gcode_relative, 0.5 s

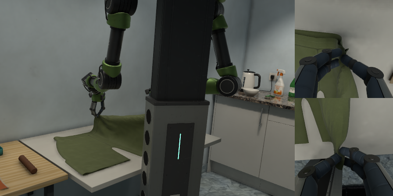R 201 -24 206, 0 1 -100, 47 -88 -1, 0, tips 0 -12 144, 12 0 145, -12 1 145. L 555 223 116, 0 0 -100, 47 -88 0, 0, tips 0 2 143, 12 -12 145, -12 -13 146. Base. Camera -1241 518 605, 93 -32 -20, -31 -95 6

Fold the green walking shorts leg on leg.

T1 G91 G1 X-1.8 Y3.0 Z0.4 A-0.1 B-0.1 C0.0 S0.0
T2 G91 G1 X-1.6 Y2.8 Z0.3 A-0.1 B-0.1 C0.0 S0.0
M100 (base) -52.3 97.2 0.0
